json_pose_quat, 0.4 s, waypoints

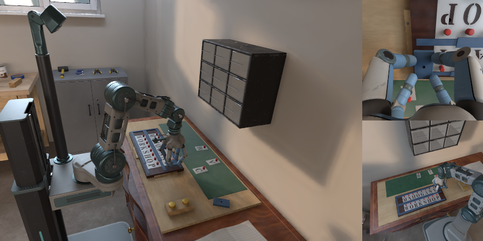R 457 -60 75, 0 0 -100, 71 70 0, 45, tips 0 -29 155, 36 0 156, 0 34 158, -30 0 159. Base. Camera 91 -989 775, 36 83 -43, 93 -37 4
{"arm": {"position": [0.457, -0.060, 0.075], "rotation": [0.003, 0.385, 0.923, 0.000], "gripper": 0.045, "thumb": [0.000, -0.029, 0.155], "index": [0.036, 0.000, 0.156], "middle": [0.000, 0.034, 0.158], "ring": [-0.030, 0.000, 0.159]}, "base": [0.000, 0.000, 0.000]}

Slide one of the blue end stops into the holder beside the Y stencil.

{"arm": {"position": [0.456, -0.057, 0.065], "rotation": [0.000, 0.385, 0.923, 0.002], "gripper": 0.029, "thumb": [0.000, -0.012, 0.148], "index": [0.007, 0.000, 0.142], "middle": [0.000, -0.003, 0.139], "ring": [0.008, 0.000, 0.137]}}
